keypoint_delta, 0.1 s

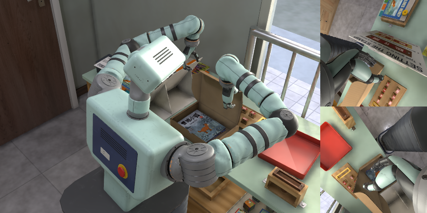R 297 869 1110, 49 61 61, -38 79 -48, 46, tips 13 10 104, 18 68 105, 4 68 105. L 153 890 1394, 51 83 24, 73 -56 40, 37, tips 13 -14 104, 17 -64 105, 3 -64 106. Base. Camera 1139, 0 63 77, 100 0 0

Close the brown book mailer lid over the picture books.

R555492516475541489474520478t500500500i500501500 L500501501496502497503496501t501500500i500500500m500500500 B500500500
